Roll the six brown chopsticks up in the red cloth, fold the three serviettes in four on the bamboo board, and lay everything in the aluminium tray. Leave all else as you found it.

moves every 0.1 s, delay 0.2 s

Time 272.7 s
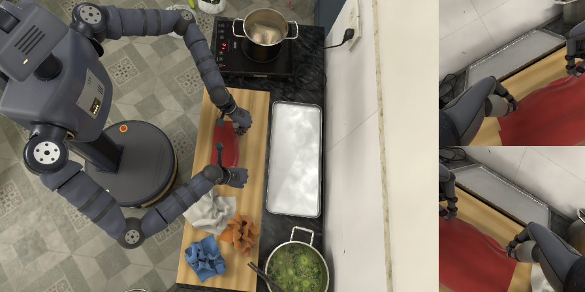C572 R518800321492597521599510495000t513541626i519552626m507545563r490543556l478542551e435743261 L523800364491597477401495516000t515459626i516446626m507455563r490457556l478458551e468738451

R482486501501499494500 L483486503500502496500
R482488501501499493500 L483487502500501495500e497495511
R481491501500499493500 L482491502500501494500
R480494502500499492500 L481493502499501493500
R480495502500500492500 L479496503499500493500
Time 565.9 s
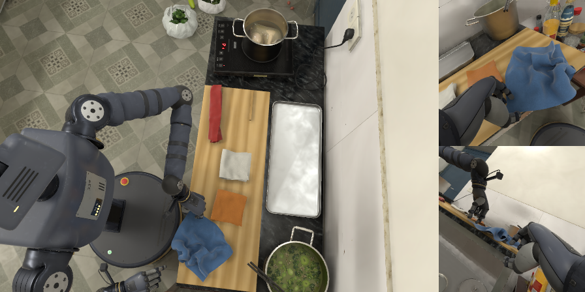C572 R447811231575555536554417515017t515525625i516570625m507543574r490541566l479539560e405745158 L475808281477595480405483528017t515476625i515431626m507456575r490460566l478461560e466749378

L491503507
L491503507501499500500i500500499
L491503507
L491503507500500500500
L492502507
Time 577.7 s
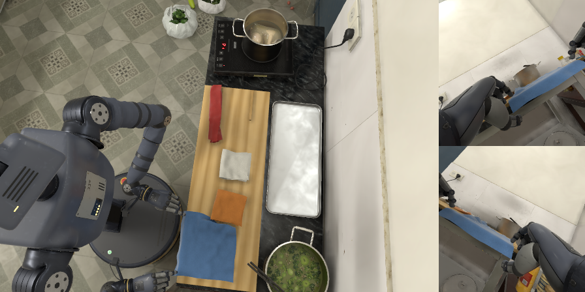C572 R456814227580555523556417505029t515516625i515577626m507543574r490541566l479539560e405749161 L462814283575555464447583517030t515484625i515422625m507456575r490460566l478461560e443774371

hold
hold
hold
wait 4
L503500500
L506500500
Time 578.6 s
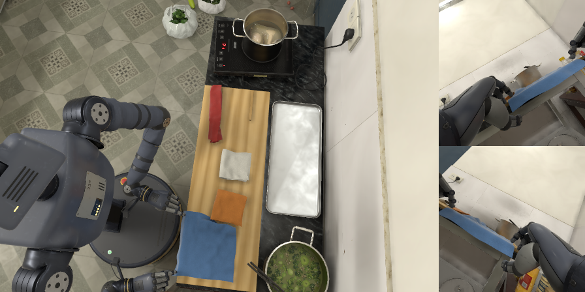C572 R456814227582552523553415505029t515516625i515577626m507543574r490541566l479539560e405751162 L462814283577553464449585516030t515484625i515422625m507456575r490460566l478461560e443775370

L507500499
L507501499
L504502500
L501503500
L500504500
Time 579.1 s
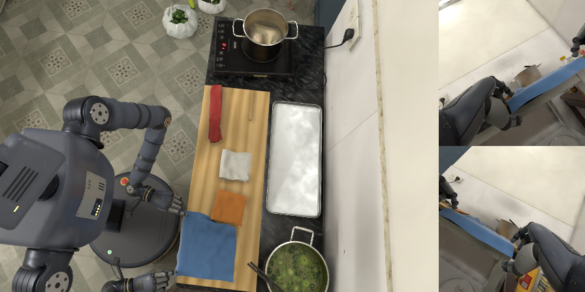C572 R456814227582552523553415505029t515516625i515577626m507543574r490541566l479539560e405751162 L465815282577553464449585516030t515484625i515422625m507456575r490460566l478461560e444774370

L500503500
R502500500 L501502500
R504500500 L503501500
R507500499e506499500 L505501500
R509500498 L505500500i500502500
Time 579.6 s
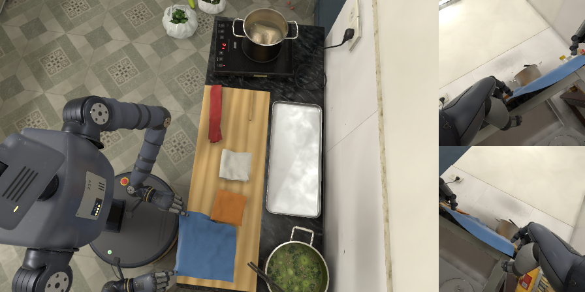C572 R456814227582552523553415505029t515516625i515577626m507543574r490541566l479539560e405751162 L465816282577553464450585516030t515484625i515421625m507456575r490460566l478461560e443775370

R510500499 L504498500
R509500499 L502495500i501503500e505497500
R507500499 L501494500
R505500499 L501494500i501500500
L501496500i500499500
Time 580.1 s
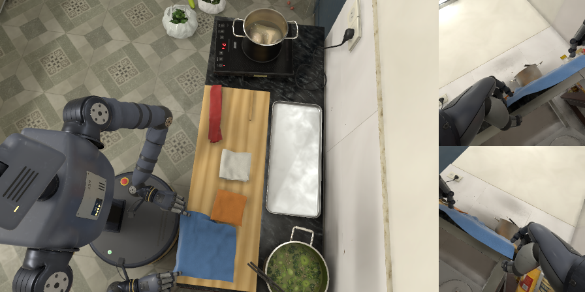C572 R461814227582552523553415505029t515516625i515577626m507543574r490541566l479539560e408751162 L467815282577553464449585517029t515484625i515424625m507456575r490460566l478461560e445774370

R501499500
hold
hold
hold
hold
hold
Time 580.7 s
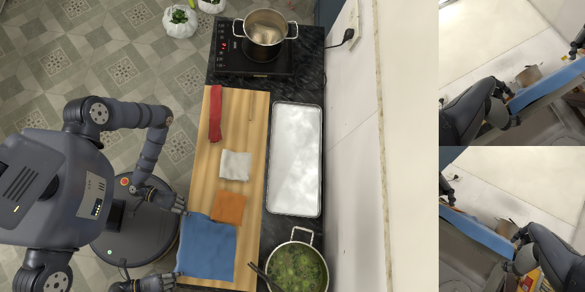C572 R462814227582553523553415505029t515516625i515577626m507543574r490541566l479539560e408750162 L467814282577553464449585516029t515484625i515423625m507456575r490460566l478461560e446773370

hold
hold
hold
hold
hold
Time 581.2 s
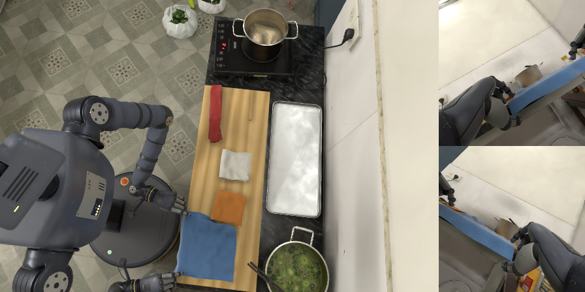C572 R462814227582553523553415505029t515516625i515577626m507543574r490541566l479539560e408750162 L467814282577553464449585516029t515484625i515423625m507456575r490460566l478461560e446773370

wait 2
L501500500
L502500500
R501499500 L504501499
L505501499
L504501499
L502501499
L501500499
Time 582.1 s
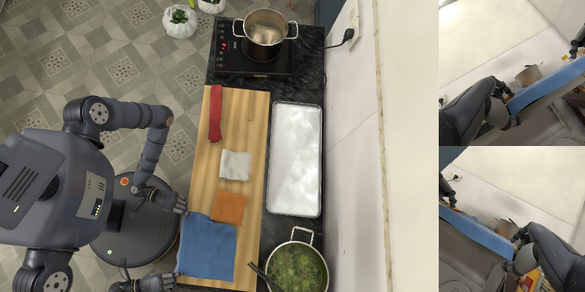C572 R462814227582553523553415505029t515516625i515577626m507543574r490541566l479539560e408750162 L469814282577553464449585516029t515484625i515423625m507456575r490460566l478461560e446773370

hold
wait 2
R499499500t500505500i500493500 L498499501t500495500i499505500
R498498500 L496498501
R497497500t500505500i500493500 L495498501t500495500i500505500
R497497500t500505500i500493500 L496498501t500495500i500505500
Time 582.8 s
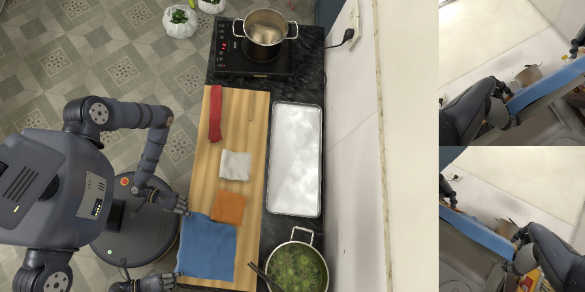C572 R462814227582552523553415505027t515517625i515576626m507543574r490541566l479539560e408750162 L469814282577553464449585516028t515483625i515424625m507456575r490460566l478461560e446773370

R497498500t500504500i500493500 L496498502t500495500i500505500
R497498500t500505500i501493500 L496498502t500495500i500505500
R497498501t500505500i501492500 L496498501t500495500i500505500
R497497501t500505500i501493500 L496498501t500495500i500505500
R497497500t500505500i501493500 L496497501t500495500i500505500
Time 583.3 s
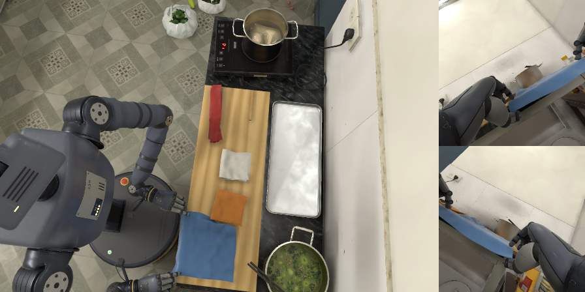C572 R461812226582553523553415505014t515525625i515565626m507543574r490541566l479539560e407749161 L467813282577553464449585517016t515475625i515432625m507456574r490460566l478461560e445773371

R496498500t500505500i501492500 L497497501t500495500i501505500
R496498500t500506499i501493499 L497497501t500495500i501505500
R497498500t500506500i501493499 L497497501t500495500i501505500
R497498500t500505500i501494499 L497498501t500495500i500505500
R497498500t499504500i500496499 L497498501t500494500i500505500
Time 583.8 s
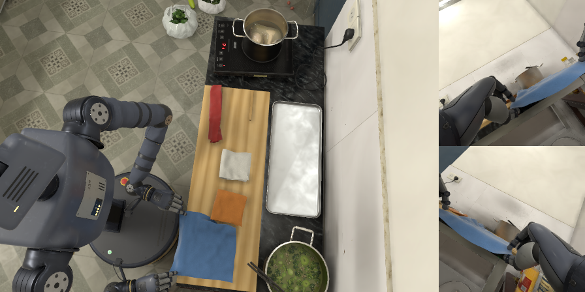C572 R459811227582552523553415505001t515532625i517554626m507543574r490541566l479539560e406749161 L465811283577553464449585517005t515468625i516439626m507456574r490460566l478461560e445773371

R497498500t500506500i500496499 L497497501t500494500i500505500
R497498500t500507499 L498497501t500494500i501506500
Rt500508499 Lt500493499i501506499
Ri500499500 Lt500493499i501507498
Rt501509497i501494498m500500499r500500499l500500499 Li500503499
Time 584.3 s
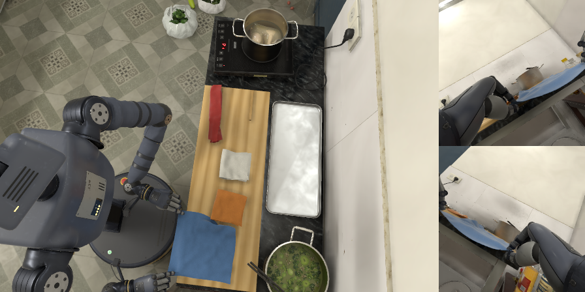C572 R457810227582552523553415505000t515537625i517550625m507543574r490541566l479539560e405748160 L464810283577553464449585517000t515461625i516446626m507456574r490460566l478461560e444773372

Rt502512496i502489496m500500497r500500497l500500497 Lt500493498i501507498m500500499r500500499l501500499
Rl501500497 Lt501489496i502512496m500500497r500500497l501500497
Rt501513496i502490496m500500497r500500497 Li502513496
Rt501514496m500500497r500500497l501501498 Lm500500497r500500497l501500497
Ri501491496m500500497l501500498 Li502512496m500500497r500500497l501500497
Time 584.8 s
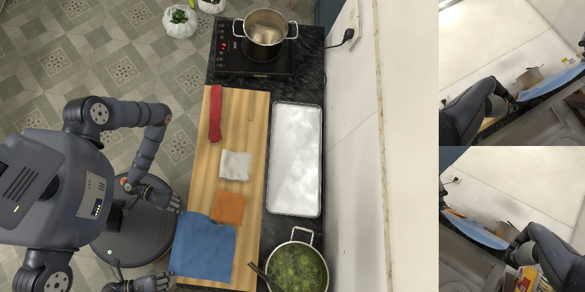C572 R457810226582552523553415505000t515538625i517549625m507543571r490541563l479539557e405748160 L464810283577553464449585517000t515459625i516446626m507456573r490460565l479461559e444773372

Rm500500497r500500497l500500498 Lm500500497
Rm500500497r500500497l500500498 Lm500500497r500500497l500500498
Rm500500497l500500498 Lm500500497r500500497l500500498
Rm500500497r500501497l500501498 Lm500500497l500500498
Rl500501498 Lm500500497r500499497l500499498
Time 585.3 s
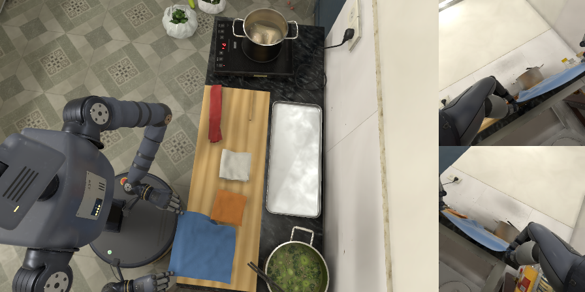C572 R457810226582552523553415505000t514539625i517548625m507543567r490540559l479540554e405748160 L464810283577553464449585516000t515460626i516448626m507456569r490460561l479461555e444773372

Rm500501498 Lm500500497
Rr499501499l500501499 Ll500499499
Rm500501499 Lm500499498r499499499l500499499
Rm500501499r499502499
Lr499499499l500499499
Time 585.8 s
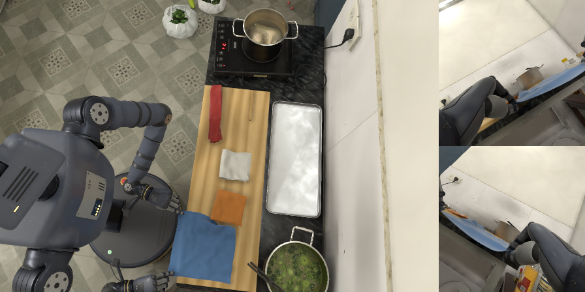C572 R457810226582552523553415505000t514539625i517548625m507544563r490541557l479541552e405748160 L464810283577553464449585516000t515460626i516448626m507456564r490459557l479460552e444773372

Lr500498499
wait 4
R502496500500500503500 L502496500501500503500e505497501
R504492500499501506500 L504492500501500506500e508494504
R507487500499501509500 L507487499502500509500e509491507
R510483500499501511500 L509484499502500511500
R510481499499502512500 L510482499502500512500
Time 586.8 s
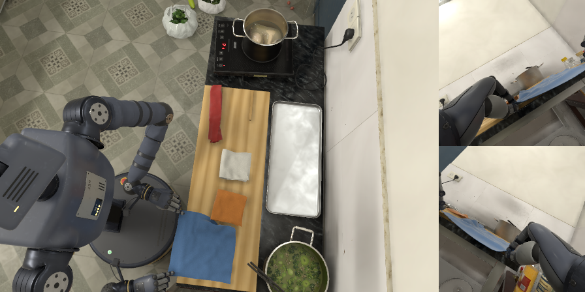C572 R458809226580556522556418506000t514539625i517548625m507545562r490543556l478542551e405745159 L464808283575557465446582517000t515460626i516448626m507455563r490457556l478458551e446772373

R510481499499502512500 L510483499502500512500
R510482500499501513500 L510482499502500512500
R511482500499501513500 L511482499502500512500
R512481499500501513500 L512482499502500512500e514486504
R512482499500501513500 L512482498502500512500e515485502
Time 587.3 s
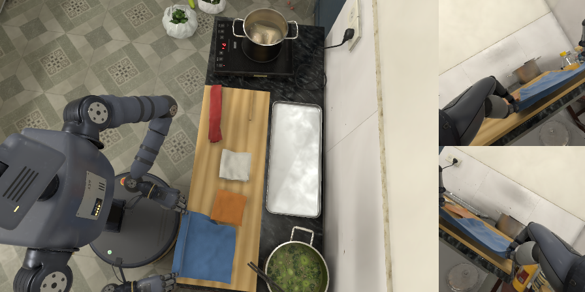C572 R463800226566573518574433505000t514539625i517548625m507545562r490543556l478542551e402733153 L469800283560573467429568520000t515460626i516448626m507455563r490457556l478458551e451766378

R513482499500501512500 L512482498502499512500e513487501
R513482499501501512500 L513482498501499512500e513487501
R513482499501502513500 L513482499501499512500
R513482499500502513500 L513482499501499512500
R513482499500501513500 L513482498502499512500
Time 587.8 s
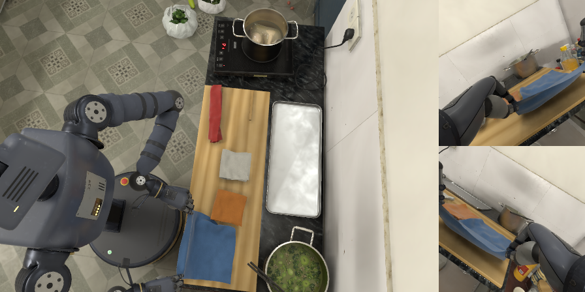C572 R469791226547586518587452504000t514539625i517548625m507545562r490543556l478542551e400722150 L475791282542586470416549521000t515460625i516448626m507455563r490457556l478458551e458759379

R513482499501501513500 L513482498502499512500
R513482499501502513500 L512482498501499512500
R512481499501502513500 L512481499501499512500e515481497
R513478499501502513500 L513478499502499512500
R513475499502502513500 L514474498502498512500
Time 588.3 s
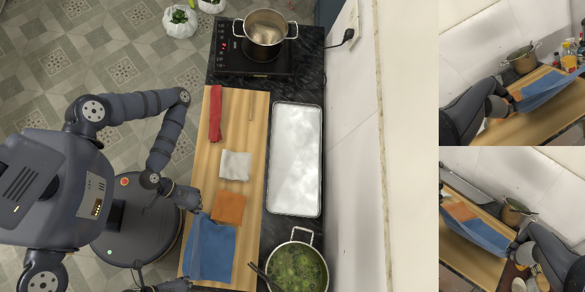C572 R475781225526595517596474501000t514539625i517548625m507545562r490543556l478542551e402716149 L481781281522594473406528521000t515460625i517448626m507455563r490457556l478458551e465751378

R513473499503502513500 L514472498501498512500
R513471498503503513500e515486501 L514470499501497512500
R513470499503503512500e517484502 L513470499502497512500
R514470499503502512500 L513470498502497512500
R514470499503501510500 L511470498503497512500
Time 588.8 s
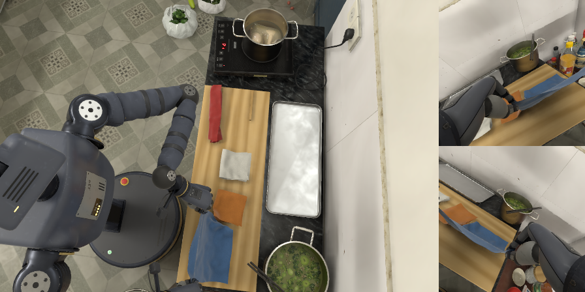C572 R482767224504598521600497496000t514539625i517548625m507545562r490543556l478542551e408710150 L488768280502597476402506517000t515460625i517448626m507455563r490457556l478458551e473741375

R512472499503500508500 L507471498503497510500
R507483499 L503482499502498506500
R502494500
R499499501501500500500
hold
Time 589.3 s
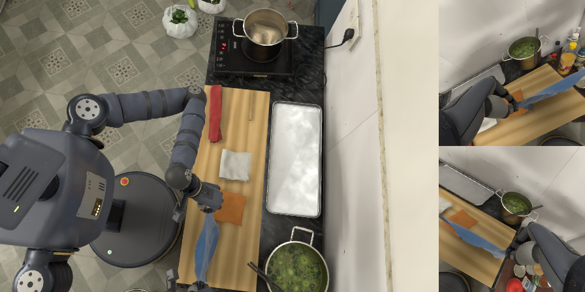C572 R488753224489596525599513495000t514539625i517548625m507545562r490543556l478542551e415705151 L492753280485597479402487512000t515460625i517448626m507455563r490457556l478458551e479732369

L500500500
hold
hold
R500500500
hold
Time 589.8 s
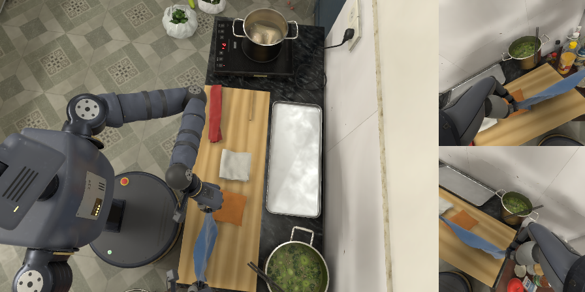C572 R488753224489596526599513495000t514539625i517548625m507545562r490543556l478542551e415705151 L492753280485597480402487512000t515460625i517448626m507455563r490457556l478458551e480732369

hold
hold
hold
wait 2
R502494500500499500500 L500494500502498502500e505490496
R505487500501497500500 L499487500504497504500e509479493
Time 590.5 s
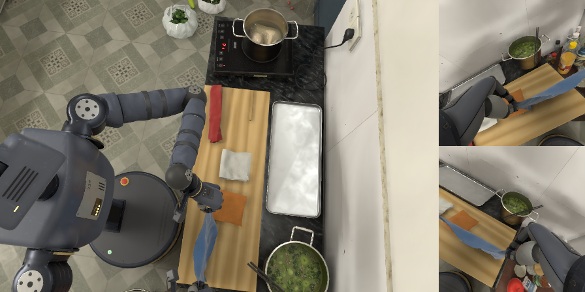C572 R488753224489596526599513495000t514539625i517548625m507545562r490543556l478542551e415705151 L492753280485597480402487512000t515460625i517448626m507455563r490457556l478458551e480732369

R508479500502496500500 L498479499505496506500e511470489
R510476499503495500500 L497476499506494507500e511466486
R512479501502493500500 L494479500506493507500e509466487
R512485503501491499500 L492485500504493506500e506470492
R512491505501489499500 L492491500502492505500e504480496
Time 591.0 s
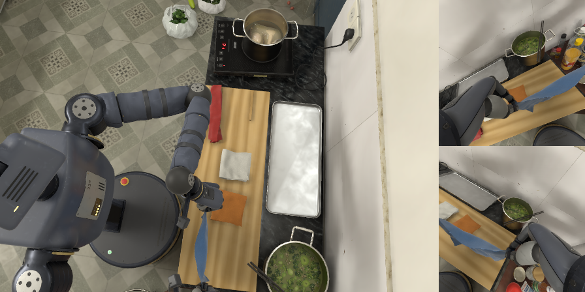C572 R491744224487595528599513502000t514539625i517548625m507545562r490543556l478542551e416703151 L491744280477596486403478503000t515460625i517448626m507455563r490457556l478458551e484720364

R512496506500488499500e512499504 L490496501501492504500e502487495
R512499506499488499500 L489499500501492504500e501488494
R512500506499488498500 L489499500501492503500e502489496
R512500507500488498500e514503506 L489500501501492504500e501493496
R512499506500488499500 L490500501501492504500e501493496
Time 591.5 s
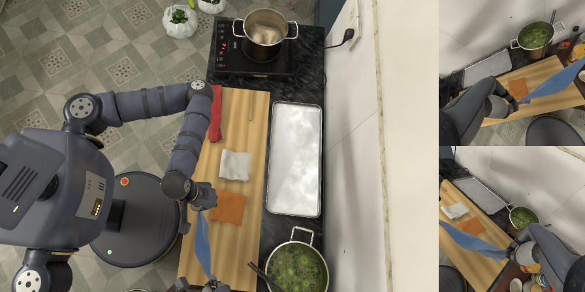C572 R497740226483595525597511521000t513539625i517548625m507545562r490543556l478542551e423701154 L486741280472595486405470489000t515460625i517448626m507455563r490457556l478458551e486710361

R512498507499488498500 L490499499501492504500
R511501509499488498500e508500503 L489501500500492504500e501491497
R511500511500488498500e517502509 L490500500500492504500e500489499
R510499513500488499500 L492500500500492504500e500490499
R510500515500487499500 L492500499500492504500e500491497
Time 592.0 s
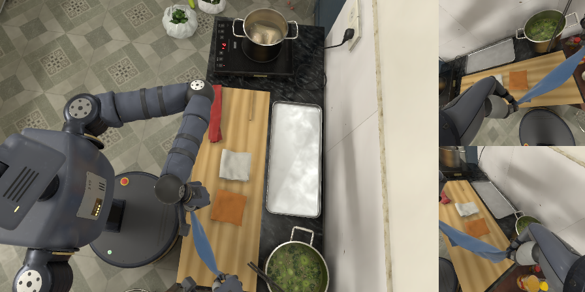C572 R504741230481596520589508544000t513539625i517548625m507545562r490543556l478542551e431702157 L479741280468593482411464473000t515460625i517448626m507455563r490457556l478458551e486705359

R510501515500487498500 L492501499500492504500e500492498
R509500515500488498500 L492500499499492504500e500494500
R509499514500488498500 L492500499499492504500e500493501
R509501515500488498500 L491501500500492504500e500493500
R510501515500488498500 L492501500500492503500e499491498
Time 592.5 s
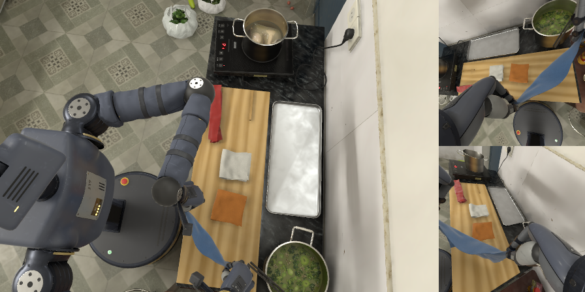C572 R509741238480597515576506564000t513539625i517548625m507545562r490543556l478542551e440703163 L475741279464590475419457460000t515460625i517448626m507455563r490457556l478458551e486701358

R510500515500488498500 L492501499499492503500e499492500
R509500515500488498500 L492500499499492504500e499492501
R507500517500488498500 L493500499498492504500e498489503
R506501519500488498500 L495500500498492503500e497486505
R505500521500488498500 L496501501497491502500e497491504
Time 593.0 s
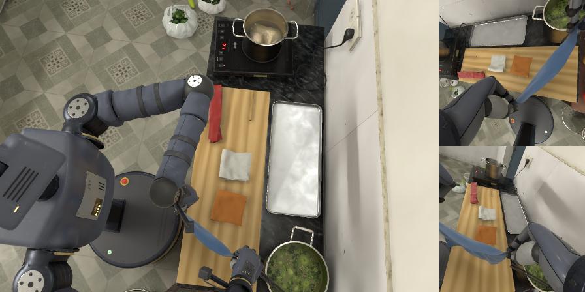C572 R515741246480598510560504580000t513539625i517548625m507545562r490543556l478542551e450704170 L470741278463587469429451449000t515460625i517448626m507455563r490457556l478458551e486696358

R505500522500488498500 L496501500497491502500
R505500522500488498500 L496501500497491502500
R505500521500488497500 L496501500497491502500
R505500521500488497500 L496501500497491502500
R504501522501488498500 L496500500497491502500
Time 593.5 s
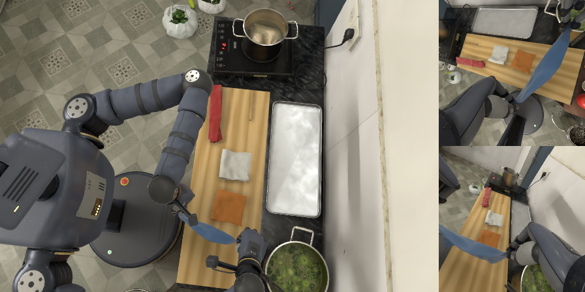C572 R518741257482598506540502592000t512539625i517548625m507545562r490543556l478542551e458705180 L468742278466584458440446441000t515460625i517448626m507455563r490457556l478458551e485693360

R504501522501487498500 L496500500497491502500
R505500521500488497500 L497501501497492502500
R504500517500491498500 L497501501497493502500
R502500512500493499500 L498501500498495501500
R501500506 L498500499
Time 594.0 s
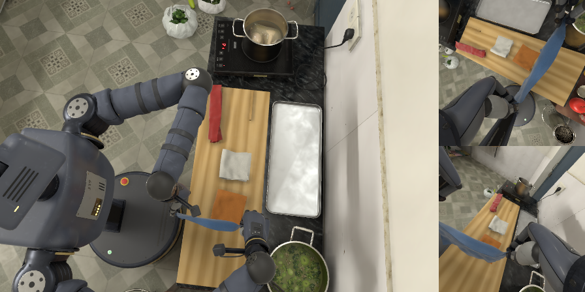C572 R520741269486599502519500598000t512539625i517548625m507545562r490543556l478542551e466707192 L467742277470580448452441435000t515460625i517448626m507455563r490457556l478458551e485695362

L499500499500499500500
hold
hold
hold
hold
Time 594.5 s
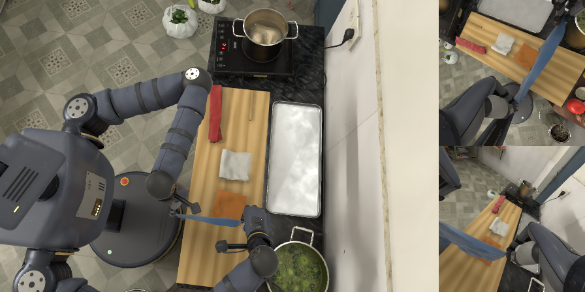C572 R521742271486599502514500599000t512539625i517548625m507545562r490543556l478542551e468707196 L466742277472580446455440434000t515460625i517448626m507455563r490457556l478458551e485695363

hold
hold
hold
hold
hold
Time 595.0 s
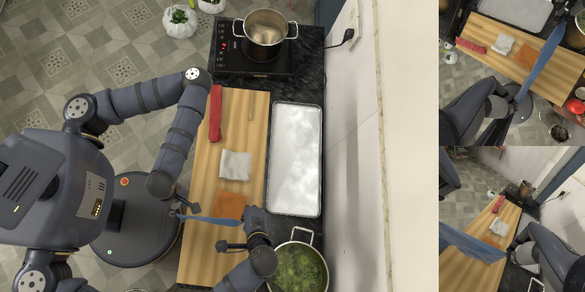C572 R521742271486599502514500599000t512539625i517548625m507545562r490543556l478542551e468707196 L466742277472580446455440434000t515460625i517448626m507455563r490457556l478458551e485695363

hold
hold
hold
hold
hold
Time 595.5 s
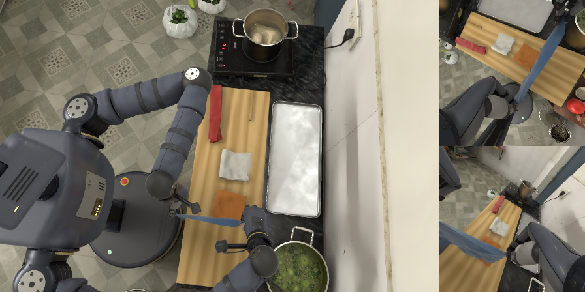C572 R521742271486599502514500599000t512539625i517548625m507545562r490543556l478542551e468707196 L466742277472580446455440434000t515460625i517448626m507455563r490457556l478458551e485695363

hold
hold
hold
hold
hold
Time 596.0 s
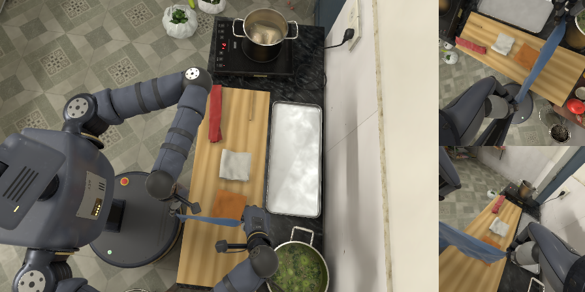C572 R521742271486599502514500599000t512539625i517548625m507545562r490543556l478542551e468707196 L466742277472580446455440434000t515460625i517448626m507455563r490457556l478458551e485695363

hold
hold
hold
hold
hold
hold
